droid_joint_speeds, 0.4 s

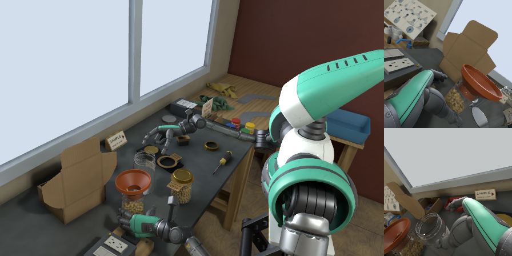R joints 14 42 -10 110 59 -43 53, 550 -179 175, 25 80 -55, 96 -27 5, 79, tips 15 -1 125, 23 92 126, 6 95 125, -10 40 67, -22 39 60. L joints 3 37 -28 115 -2 -27 113, 509 94 89, 47 -80 -37, -86 -51 1, 96, tips 15 12 123, 21 -106 124, 4 -106 125, -13 -107 122, -28 -104 102. Torso joints 318. Base. Camera 232 819 862, 15 -86 -49, -97 -23 11

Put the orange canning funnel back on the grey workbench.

[0.18, -0.21, -0.38, 0.72, -1.55, -0.61, 0.50, 0.50, 0.000, 0.033, 0.001, 0.000, -0.038, 0.000, 0.000, -0.040, 0.000, 0.000, 0.000, 0.000, 0.000, 0.000, 0.000, 0.00, 0.00, 0.00, 0.00, 0.00, 0.00, 0.00, 0.00, 0.000, 0.000, 0.000, 0.000, 0.000, 0.000, 0.000, 0.000, 0.000, 0.000, 0.000, 0.000, 0.000, 0.000, 0.000, 0.000, 0.000, 0.000, 0.000]
